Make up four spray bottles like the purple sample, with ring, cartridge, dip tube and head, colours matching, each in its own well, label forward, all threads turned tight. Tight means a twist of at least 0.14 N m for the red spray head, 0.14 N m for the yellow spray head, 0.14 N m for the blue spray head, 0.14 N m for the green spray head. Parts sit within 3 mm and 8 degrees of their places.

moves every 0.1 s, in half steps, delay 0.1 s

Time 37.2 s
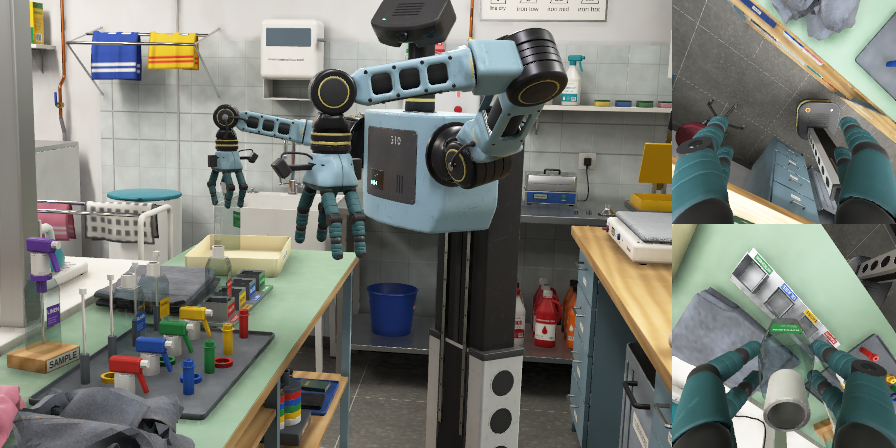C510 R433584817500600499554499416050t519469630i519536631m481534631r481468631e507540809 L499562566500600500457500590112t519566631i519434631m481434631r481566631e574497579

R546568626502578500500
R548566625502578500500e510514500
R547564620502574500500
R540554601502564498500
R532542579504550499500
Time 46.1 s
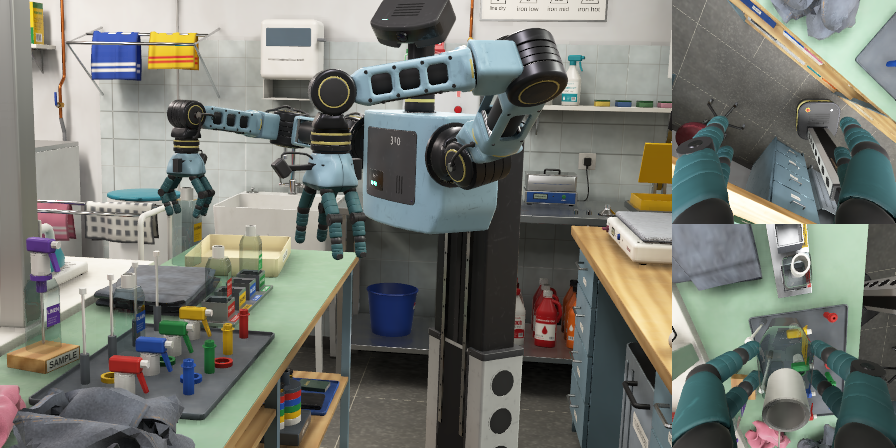C510 R417577748499600499595501469050t519469630i519535631m481534631r481468631e475534798 L499562566500600500457500590112t519566631i519434631m481434631r481566631e574497579

R570468629503488496500
R565484636503488496500e597542538
R557496643500488498500e596530532
R549504643500488498500e593512525
R537522641502488498500e588490520
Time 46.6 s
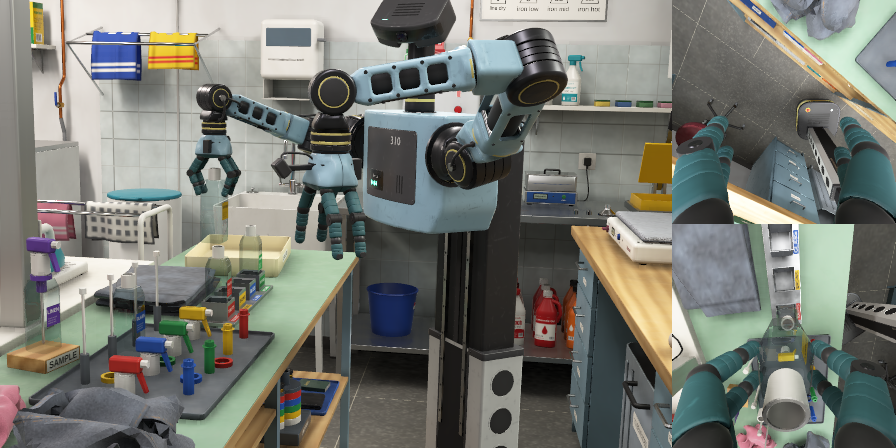C510 R430570773499600499597501477050t519469630i519535631m481534631r481468631e494540807 L499562566500600500457500590112t519566631i519434631m481434631r481566631e574497579

R528540633502490498500e577478514
R518570603502492498500e561478509
R512596569e544484506
R507618538e528494503 Le500506500
R505628517e516502501 Le500504498
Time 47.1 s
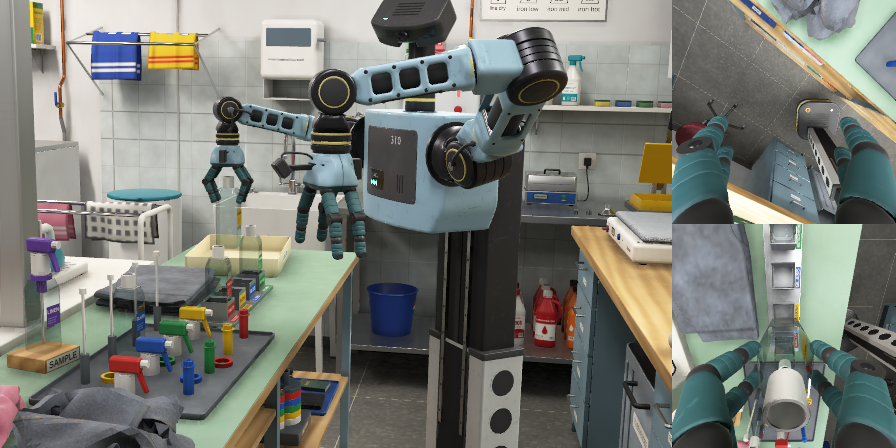C510 R435579795501600499599499483050t519469630i519535631m481534631r481468631e508538810 L499562566500600500457500590112t519566631i519434631m481434631r481566631e573497579

R505614507e510506500
R506592503e502500500
R506560501502500502500e502498500
R506536501
hold
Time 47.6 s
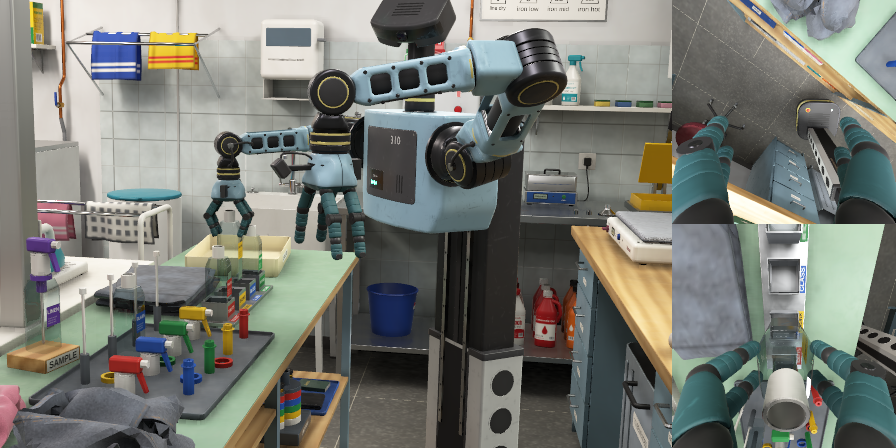C510 R435601798501600500599499484050t519469630i519535631m481534631r481468631e510538810 L499562566500600500457500590112t519566631i519434631m481434631r481566631e574497579

hold
hold
hold
R500508500
R500516500
